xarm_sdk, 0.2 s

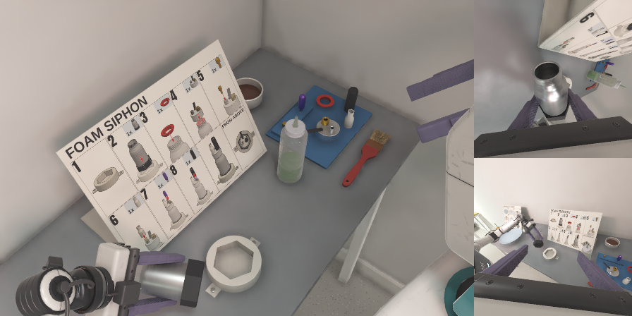R 320 -194 389, 52 68 -52, 62 -71 -32, 128. L 453 206 93, 0 -69 -72, 51 -62 60, 68. Base. Camera 77 333 909, 51 -37 -78, -60 -80 -1
right.set_servo_cartesian([320.0, -193.9, 389.2, -148.4, -52.6, 15.1])
right.set_gripper_position(850)
left.set_servo_cartesian([452.6, 205.5, 92.9, 140.4, 20.8, 22.8])
left.set_gripper_position(448)
base.move(0.0, 0.0, 0.0)

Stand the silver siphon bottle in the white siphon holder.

right.set_servo_cartesian([319.8, -194.1, 389.2, -148.4, -52.6, 15.0])
left.set_servo_cartesian([449.3, 169.7, 109.5, 134.2, 4.3, 7.4])
left.set_gripper_position(382)
